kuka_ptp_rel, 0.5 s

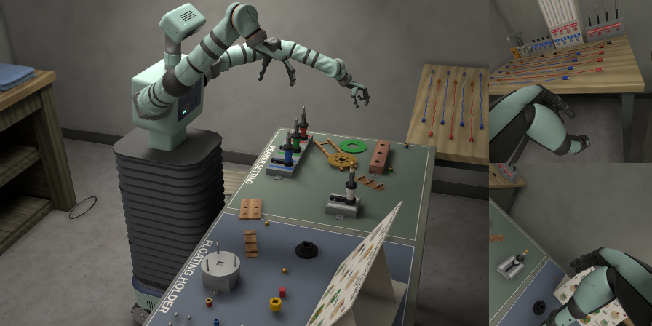R joints 120 63 -59 50 123 -122 56, 570 -324 1371, 0 -1 -100, 100 0 0, 81, tips 13 -10 103, 18 89 104, 3 90 105. L joints 85 72 -99 56 108 -33 64, 663 507 965, 28 -32 -90, -75 -66 0, 20, tips 13 -17 104, 13 -62 105, 5 -37 63. Torso joints 246. Base. Camera 1095 -1761 1952, -35 80 -49, 92 39 -3

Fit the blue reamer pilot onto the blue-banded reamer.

R: PTP_REL {A1 0.57, A2 2.21, A3 -0.24, A4 4.62, A5 2.05, A6 -1.53, A7 3.50}
L: PTP_REL {A1 0.70, A2 2.77, A3 -0.82, A4 3.80, A5 -1.84, A6 1.15, A7 1.79}
L: GRIP(19.9)
SET_base({forward 103.0, left -28.0, turn_left -9.83})
